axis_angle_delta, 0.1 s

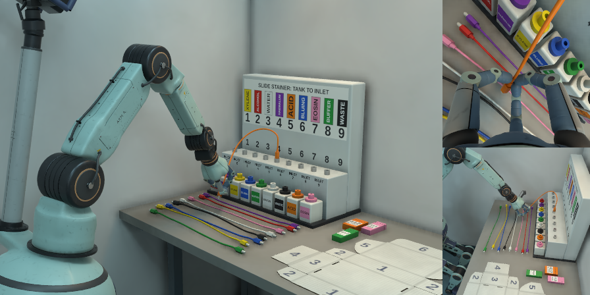R 602 178 74, 58 19 -79, 33 -95 1, 4, tips 0 -16 134, 5 3 134, -8 4 134. Base. Camera -595 -1218 610, 63 75 -21, 76 -65 0

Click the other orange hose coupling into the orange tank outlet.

position: 0.4 -4.5 2.6; rotation: 0.26 -0.78 -0.57 7.1; gripper: 0.0; thumb: 0.0 0.1 0.0; index: -0.1 -0.1 -0.1; middle: 0.6 -0.3 -0.1
base: 0.0 0.0 0.0
